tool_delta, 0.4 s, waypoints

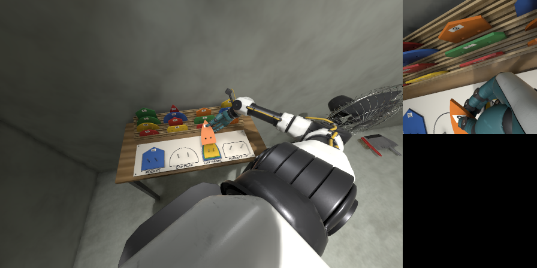R 38 584 466, -84 33 -43, 1 80 60, 0, tips 18 41 124, 21 55 125, 8 53 125, -12 50 120, -28 50 109. Base. Head -37 55. Camera 727, 0 82 57, 100 0 0

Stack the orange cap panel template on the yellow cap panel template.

R449528511513495519500t501539476i498474486m496486492r500498499l500500500 B500500500
